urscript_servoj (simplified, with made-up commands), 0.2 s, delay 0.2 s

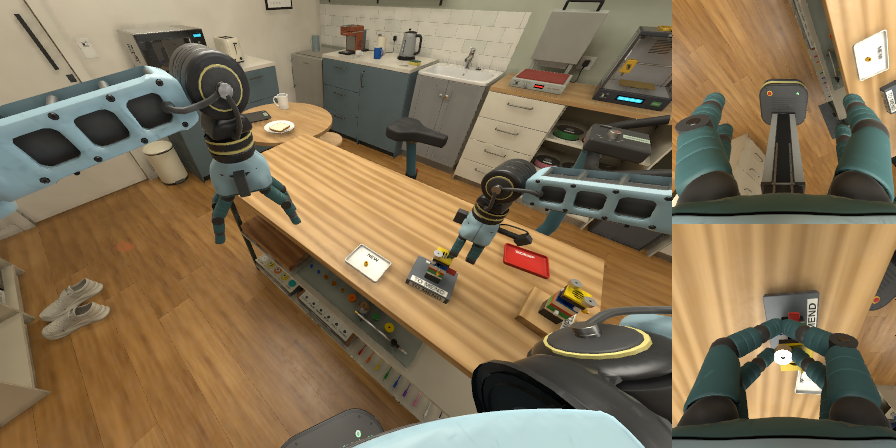R joints 28 107 -43 118 -83 71 75, 345 -450 140, 0 -1 -100, -53 85 -1, 0, tips 19 -7 127, 19 4 126, -19 14 131, -19 -16 131. L joints 110 14 -90 82 -71 97 -20, 457 -2 312, 0 0 -100, 0 -100 0, 112, tips 19 66 131, 19 -66 131, -19 -66 131, -19 66 131. Torso joints 704. Base. Camera 129 -31 606, 66 -25 -71, -35 -94 0
right: servoj([0.4966, 1.8725, -0.7543, 2.0676, -1.4534, 1.2439, 1.3150])
right: rq_move(255)
right: set_thumb([0.019, -0.007, 0.127])
right: set_index([0.019, 0.004, 0.126])
right: set_middle([-0.019, 0.014, 0.131])
right: set_ring([-0.019, -0.016, 0.131])
left: servoj([1.9186, 0.2369, -1.5662, 1.4357, -1.2463, 1.6992, -0.3509])
left: rq_move(0)
left: set_thumb([0.019, 0.066, 0.131])
left: set_index([0.019, -0.066, 0.131])
left: set_middle([-0.019, -0.066, 0.131])
left: set_ring([-0.019, 0.066, 0.131])
set_torso([0.704])
set_base([0.000, 0.000, 0.0000])

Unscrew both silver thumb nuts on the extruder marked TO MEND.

right: servoj([0.4991, 1.8573, -0.7509, 2.0412, -1.4547, 1.2547, 0.9603])
right: rq_move(224)
right: set_thumb([0.019, -0.015, 0.131])
right: set_index([0.019, 0.014, 0.130])
right: set_middle([-0.019, 0.012, 0.130])
right: set_ring([-0.019, -0.012, 0.130])
set_base([0.000, 0.000, 0.0004])
